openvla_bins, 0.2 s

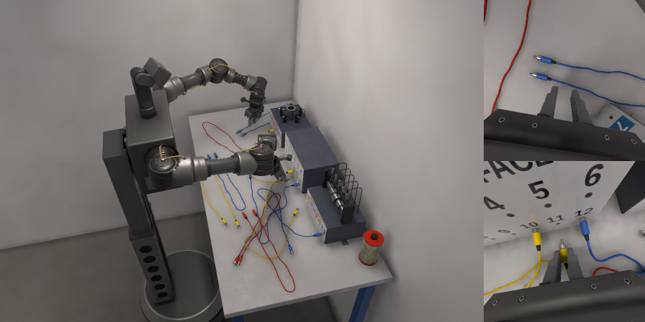R 215 87 1914, 49 58 66, 21 65 -73, 13. L 60 -226 2237, -11 61 78, 73 -49 49, 26. Base. Camera 1413, -4 -74 -67

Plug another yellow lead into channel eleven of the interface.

128 128 128 128 128 128 0 124 127 130 125 107 107 59 128 128 128
